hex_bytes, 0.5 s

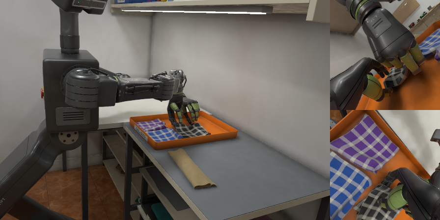R 98 469 1285, 37 80 -48, -32 59 74, 34, tips 15 22 124, 24 71 126, 6 72 125, -10 40 66, -22 40 59. L 172 472 1344, 37 79 -49, -32 60 73, 34, tips 15 -22 124, 24 -71 126, 6 -71 125, -10 -40 66, -21 -39 59. Base. Camera 1318, 2 30 95, 100 -7 0

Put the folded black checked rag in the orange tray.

7F18486B564B80E838A3F8008008008008008008008008008008008008008008007EC83C6AC64C80383AA4E800800800800800800800800800800800800800800800800800800
